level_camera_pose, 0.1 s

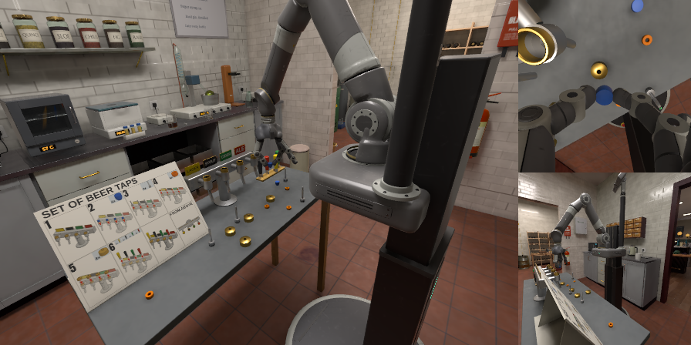R 23 409 1005, 0 100 1, 98 0 19, 17, tips 0 -22 176, 30 104 172, 0 19 177, -30 105 172. Base. Camera 1392, -3 42 91, 100 6 0
R506602501500600501598500519017t500500500i500500500m500500500r500500500 B500500500

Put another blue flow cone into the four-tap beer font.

R496593499500600500599500510003t500505498i500496502m500492497r500498501
